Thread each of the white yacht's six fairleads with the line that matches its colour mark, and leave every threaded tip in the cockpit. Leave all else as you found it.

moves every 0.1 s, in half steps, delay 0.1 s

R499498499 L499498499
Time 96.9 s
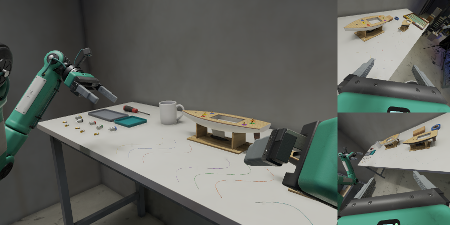C514 R533535311500544590588542480110e466567230 L448542463577554467472482406110e361581439

R499504499 L499504499
R499518499e500518500 L499518499e500518500
R497534497e500536500 L497534497e500536500
R497542497e500546500 L499542499e501544501
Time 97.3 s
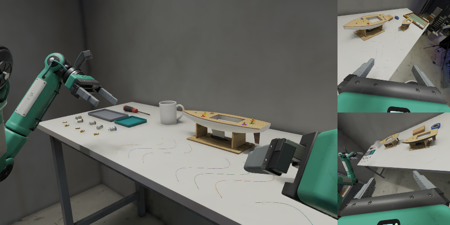C514 R533538311500544590588542479110e465568230 L448546463577555467472482406110e361582439

R499538499e501542501 L499538499e501542501
R499530499e504536501 L497530500e503536506
R499514499 L496514499e501520504
hold
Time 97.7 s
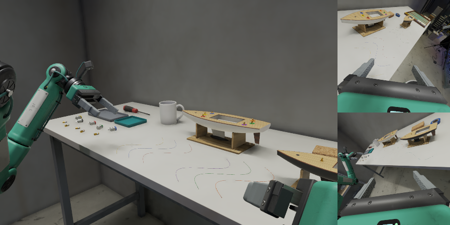C514 R533546311500544590588542480110e466577230 L448553463577554467472482406110e361591439

hold
hold
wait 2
L500498497
L506496494499502499500
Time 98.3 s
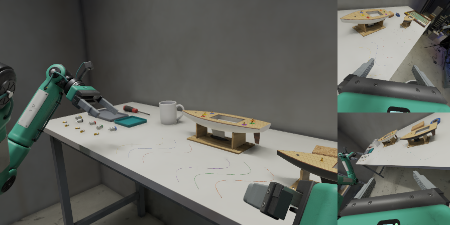C514 R533546311500544590588542480110e466578230 L448553463577554467472482406110e361592439

L513492487494504497500
L520490483489504497500
L527488476484506496500
L533484471482508496500e517500514
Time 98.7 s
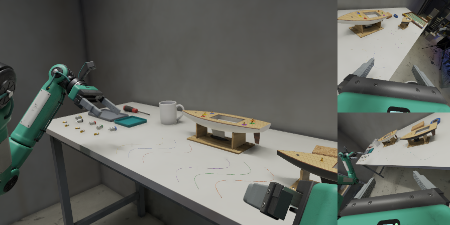C514 R533546311500544590588542480110e466578230 L451552461577552463470478407110e363592440

L538480465479510496500e520498517
L543474458475512494500e525498520
L547470451470514496500e531500520
L548468447466516497500e535498521
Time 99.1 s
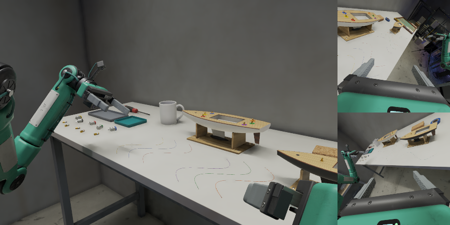C514 R533546311500544590588542480110e466578230 L459549453575542450462465414110e367592444

L550464440463518500500e539496523
L549460435459520504500e544496524
L549456432455522508500e546494527
L547454428452524511500e548492529
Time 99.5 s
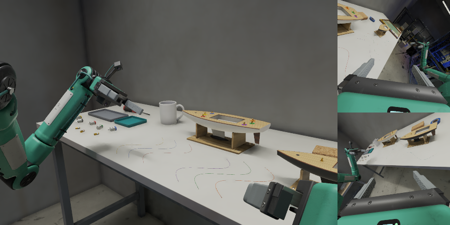C514 R533546311500544590588542479110e466578230 L471541441567526431452444433110e375591449

L544450425452526517500e552488530
L540448427450528524500e552484530
L540448427447530529500e553482532
L539452428449530536500e553480532
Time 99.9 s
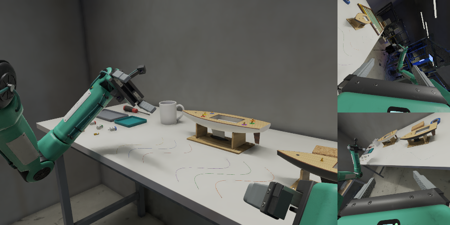C514 R533546311500544590588542479110e466577230 L481531426550505413452419468110e386589455

L539452431450532543500e553476532
L539454434452532551500e553470532
L542462437453532558500e551468532
L546468441454532565500e551466532
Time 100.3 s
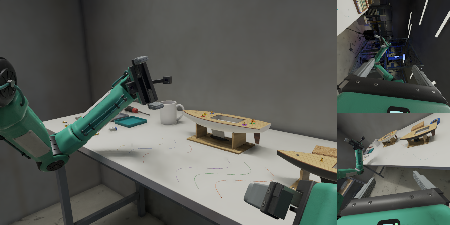C514 R533546311500544590588542479110e466578230 L490521411530483406478403511110e398583462

L550478448457530570500e548462531
L556488451460528576500e545458531
L561500454464528583500e544454530
L567514460465524587500e539450529
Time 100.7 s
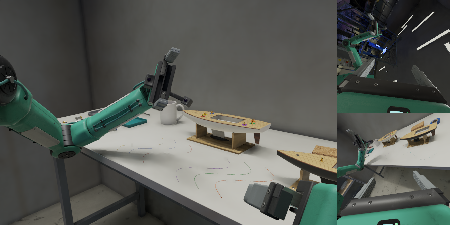C514 R533546311500544590588542479110e466578230 L501517399521465409534415541110e408575469

L575528468465518593500e535446530
L584540479462512602500e529446530
L598548494458502611500e528444529
L602552509457490610500e521448524
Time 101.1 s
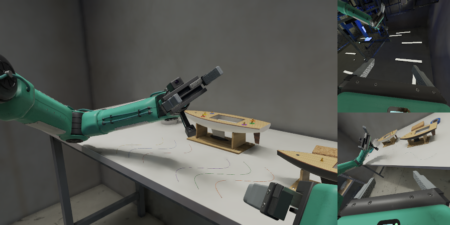C514 R533546311500544590588542479110e466578230 L518522392534459415583471547110e415564475

L593552523460480602500e515456519
L575548530463474590500e510468513
L559542532465470579500e508478509
L542538529470470569500
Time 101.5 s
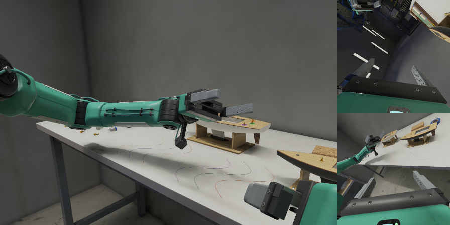C514 R533546311500544590588542480110e466578230 L538534396569474432570548553110e419555479

L528538523473470566500
L514536520477472562500e510490501
L501536516480476559500
L489540511483478556500
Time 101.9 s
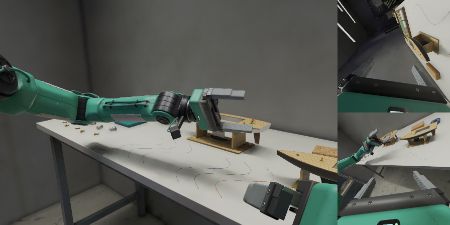C514 R533546311500544590588542480110e466578230 L545542401587502451525584549110e420552480

L480542508485478556500
L472544508487476558500
L463544511488476556500e516478504
L456546512491476554500e511474509
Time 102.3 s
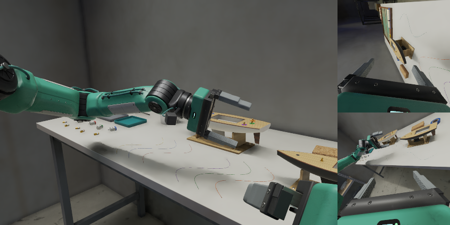C514 R533546311500544590588542480110e466578230 L541552404586535464479590538110e422549481

L450544518493474552500e513470507
L448540521495472549500e513472507
L443534525498472547500e511472506
L440530528501472544500e508474506
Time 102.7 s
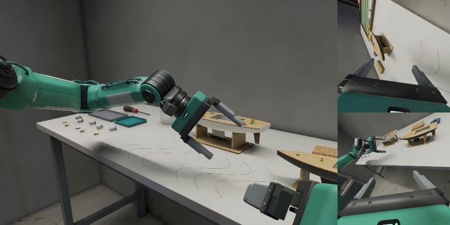C514 R533546311500544590588542480110e466578230 L531562407573565477440576526110e424542483

L440524531503472540500e507474504
L442520529504474535500e506478503
L443514528505476531500e504484501
L446510528507476530500e506484503
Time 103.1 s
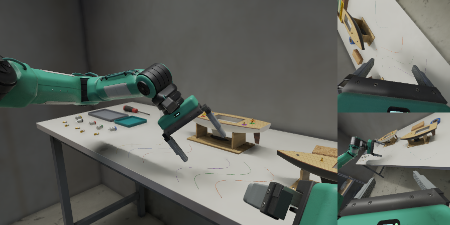C514 R533546311500544590588542480110e466578230 L519568414554584491417554512110e424535485

L452506525507478524500e507482501
L456504521507482521500e504488501
L462500518506486517500e504490499
L467500515506486514500
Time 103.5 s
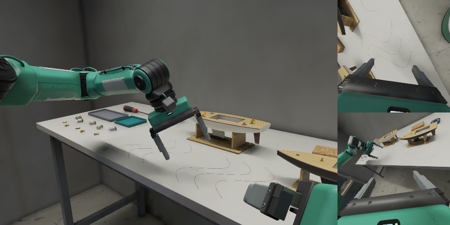C514 R533546311500544590588542480110e466578230 L509570420538593502407538500110e424531486

L473498513506490511500
L480498508503494509500
L489498506501496504500
hold
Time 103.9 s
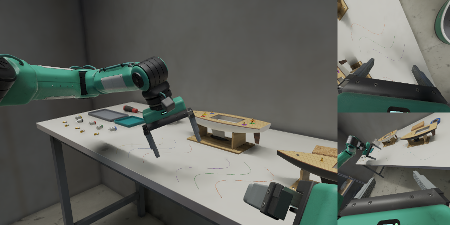C514 R533546311500544590588542480110e466578230 L503570423529595508405529494110e423530486

hold
hold
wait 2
L496496496
hold
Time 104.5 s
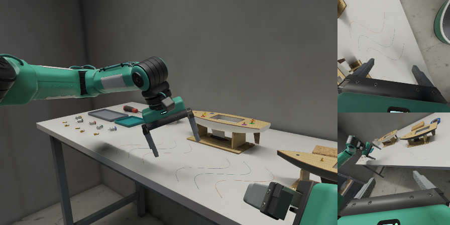C514 R533546311500544590588542480110e466578230 L503570423528596509404529493110e423530486

L497496497
hold
hold
L497506497499500507460
L496516496497500514460
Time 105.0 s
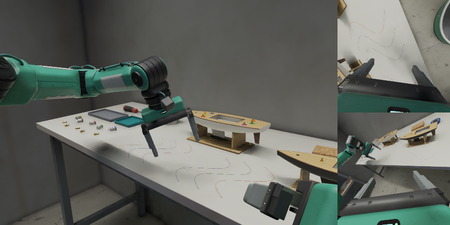C514 R533546311500544590588542480110e466578230 L502570423528596508404528493110e423530486

L496526496494500520460
L494530497493498524460
L493532499491500525460
L493530499493500524460
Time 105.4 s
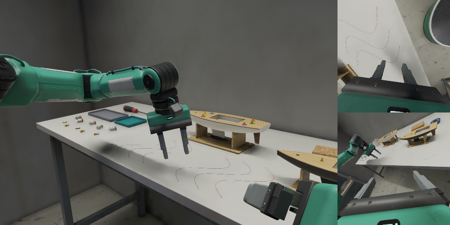C514 R533546311500544590588542480110e466578230 L502576422512599504401512492037e427533484

L494522497496500518472
L496514496497500511500
L497506497
L496500499500500503509
